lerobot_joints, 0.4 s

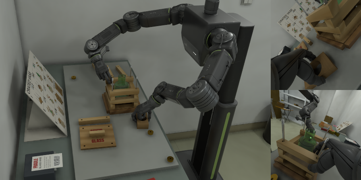R joints 76 29 -97 58 137 -74 -68, 518 -101 976, -40 10 -91, 0 99 11, 36, tips 13 15 105, 20 64 105, 5 64 105, -9 35 54, -18 33 48. L joints 67 51 -114 125 10 -63 93, 400 144 880, 0 0 -100, -98 19 0, 51, tips 13 -7 105, 20 -71 105, 5 -71 105, -9 -34 53, -18 -33 48. Torso joints 825. Base. Camera 770 1274 1788, -24 -82 -53, -97 25 5
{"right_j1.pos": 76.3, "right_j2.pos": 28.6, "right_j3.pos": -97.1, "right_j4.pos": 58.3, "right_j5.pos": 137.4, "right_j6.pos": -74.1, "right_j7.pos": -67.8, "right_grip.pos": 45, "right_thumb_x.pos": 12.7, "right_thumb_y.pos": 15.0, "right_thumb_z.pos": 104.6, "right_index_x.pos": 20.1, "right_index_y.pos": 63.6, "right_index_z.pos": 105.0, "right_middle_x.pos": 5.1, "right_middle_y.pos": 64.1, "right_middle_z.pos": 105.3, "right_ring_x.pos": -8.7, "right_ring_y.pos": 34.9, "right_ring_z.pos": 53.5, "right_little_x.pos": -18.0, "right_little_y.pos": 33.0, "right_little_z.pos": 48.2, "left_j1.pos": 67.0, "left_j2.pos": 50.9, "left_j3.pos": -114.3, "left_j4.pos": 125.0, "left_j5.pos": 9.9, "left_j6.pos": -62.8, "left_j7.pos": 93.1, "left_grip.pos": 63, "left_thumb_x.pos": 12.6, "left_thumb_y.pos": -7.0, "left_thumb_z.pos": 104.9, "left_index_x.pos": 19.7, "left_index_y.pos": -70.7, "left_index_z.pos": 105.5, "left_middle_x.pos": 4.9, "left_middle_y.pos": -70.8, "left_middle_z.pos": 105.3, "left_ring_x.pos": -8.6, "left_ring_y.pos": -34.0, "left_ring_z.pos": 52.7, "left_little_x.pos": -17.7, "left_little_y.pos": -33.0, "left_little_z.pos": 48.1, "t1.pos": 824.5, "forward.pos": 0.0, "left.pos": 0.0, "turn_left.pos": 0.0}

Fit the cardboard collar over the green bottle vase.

{"right_j1.pos": 79.6, "right_j2.pos": 26.6, "right_j3.pos": -95.5, "right_j4.pos": 51.7, "right_j5.pos": 137.9, "right_j6.pos": -78.6, "right_j7.pos": -66.7, "right_grip.pos": 45, "right_thumb_x.pos": 12.7, "right_thumb_y.pos": 15.1, "right_thumb_z.pos": 104.6, "right_index_x.pos": 20.1, "right_index_y.pos": 63.3, "right_index_z.pos": 105.0, "right_middle_x.pos": 5.1, "right_middle_y.pos": 63.8, "right_middle_z.pos": 105.3, "right_ring_x.pos": -8.7, "right_ring_y.pos": 34.8, "right_ring_z.pos": 54.7, "right_little_x.pos": -18.0, "right_little_y.pos": 33.0, "right_little_z.pos": 49.6, "left_j1.pos": 70.2, "left_j2.pos": 51.8, "left_j3.pos": -114.0, "left_j4.pos": 128.2, "left_j5.pos": 13.4, "left_j6.pos": -64.6, "left_j7.pos": 91.9, "left_grip.pos": 45, "left_thumb_x.pos": 13.5, "left_thumb_y.pos": -19.8, "left_thumb_z.pos": 103.8, "left_index_x.pos": 19.7, "left_index_y.pos": -62.7, "left_index_z.pos": 105.4, "left_middle_x.pos": 5.0, "left_middle_y.pos": -62.8, "left_middle_z.pos": 104.3, "left_ring_x.pos": -8.6, "left_ring_y.pos": -34.0, "left_ring_z.pos": 50.8, "left_little_x.pos": -16.8, "left_little_y.pos": -33.0, "left_little_z.pos": 46.4, "t1.pos": 825.0, "forward.pos": 0.1, "left.pos": 0.1, "turn_left.pos": 0.0}
